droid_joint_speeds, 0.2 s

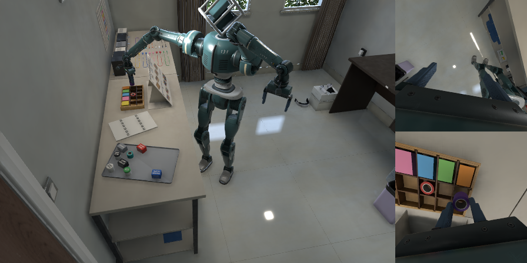R joints 34 94 -81 60 -59 54 -24, 211 -728 904, -1 0 -100, -35 -94 1, 38. L joints 140 -10 110 108 44 71 99, 313 475 1216, 0 0 -100, 0 -100 0, 110. Torso joints 501. Base. Camera 1391 715 1984, -61 -41 -68, -56 83 0

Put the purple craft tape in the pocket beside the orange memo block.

[-0.09, -0.11, -0.11, -0.07, 0.16, -0.18, -0.07, 0.75, 0.00, 0.00, 0.00, 0.00, 0.00, 0.00, 0.00, 0.00, 0.000, 0.000, 0.000, 0.00]
